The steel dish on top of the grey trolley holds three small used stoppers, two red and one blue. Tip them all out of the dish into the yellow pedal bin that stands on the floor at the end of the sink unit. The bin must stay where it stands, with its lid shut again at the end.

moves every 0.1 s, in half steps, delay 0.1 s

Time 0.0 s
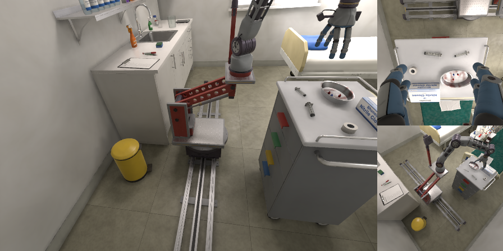C541 R644568447500600500515500599126t518426647i518574647m482574647r482426647e604501533

hold
B500500498
B500502492
B500504484
B500506475
B500508466
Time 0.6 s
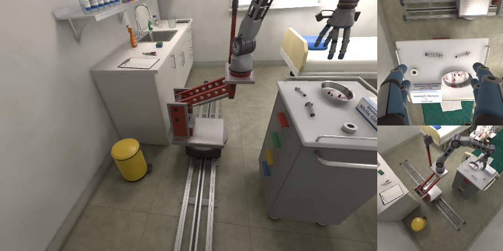C541 R641568445500600500517500599126t518426647i518574647m482574647r482426647e603501531

B500510458
B499512451
B498513445
B498515438
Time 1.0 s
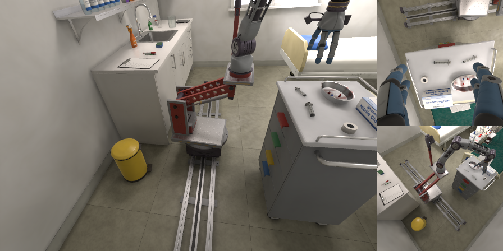C541 R625568435500600500528500596126t518426647i518574647m482574647r482426647e597501526

B497517432
B496519427
B495520422
B493521419
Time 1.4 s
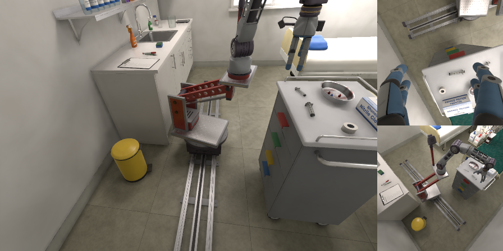C541 R591568423500600500548500588126t518426647i518574647m482574647r482426647e581501517

B491521416
B490522414
B489521412
B487520412
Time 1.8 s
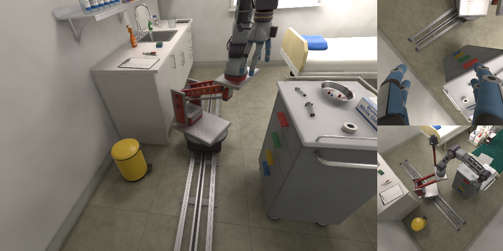C541 R554568420500600500565500576126t518426647i518574647m482574647r482426647e566501514

B486519412
B485519414
B484517416
B484515419
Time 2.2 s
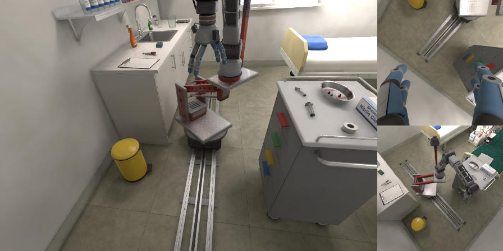C541 R508568427500600500582500557126t518426647i518574647m482574647r482426647e543501515

B484513422
B485511427
B486509432
B487507439
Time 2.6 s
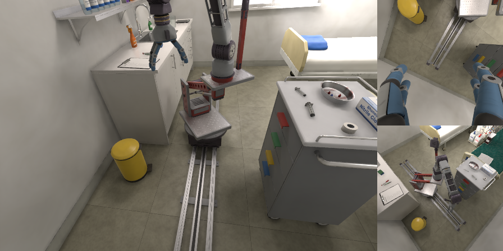C541 R468568443500600499593500537126t518426647i518574647m482574647r482426647e522501521

B488506445
B490505452
B491504459
B493503467
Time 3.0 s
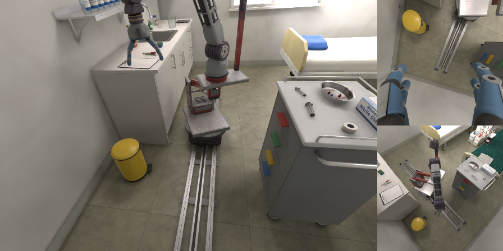C541 R438568461500600499598500520126t518426647i518574647m482574647r482426647e503501529

B495502475
B497501484
B498500493
hold
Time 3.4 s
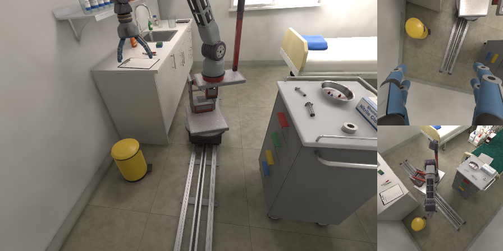C541 R428568469500600499599500514126t518426647i518574647m482574647r482426647e498501532

hold
hold
hold
hold
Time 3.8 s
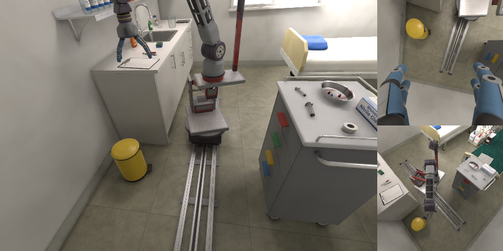C541 R428568469500600500599500514126t518426647i518574647m482574647r482426647e499501532

R497506503500504500500t500503500i500498500m500498500r500502500
R496516507499508502500t500506500i500494500m500494500r500506500
R494528511496516502500t500509500i500491500m500491500r500509500
R489540514496522502500t500510500i500490500m500490500r500510500
R485556519493530502500t500509500i500490500m500490500r500510500
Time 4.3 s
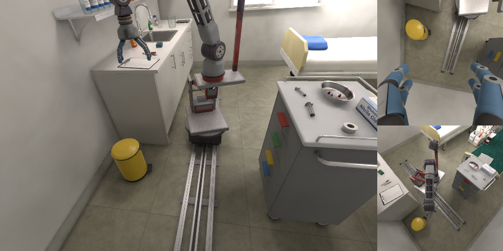C541 R427571471499600498600501508119t518433647i518567647m482567647r482433647e499501533

R483568524492536504500t500507500i500490500m500490500r500510500
R480576530491544505500t500505500i500489500m500489500r500511500
R477586531489548504500t500505500i500489500m500489500r500511500
R477588531489548504500t500506500i500489500m500489500r500511500
